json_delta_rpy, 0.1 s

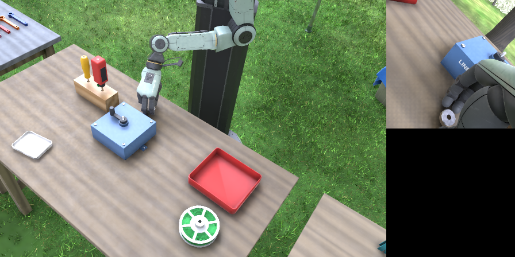R 315 -208 20, 0 0 -100, 100 -7 0, 32, tips 18 29 148, 31 80 150, 7 81 150, -14 51 69. Camera 1288 113 1021, -67 -10 -74, -22 97 7

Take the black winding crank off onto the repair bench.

{"arm": {"position": {"x": 0.0, "y": 0.0, "z": 3.5}, "grip": 0.31, "ring": {"ring_x": 0.0, "ring_y": -0.5, "ring_z": 2.2}}}
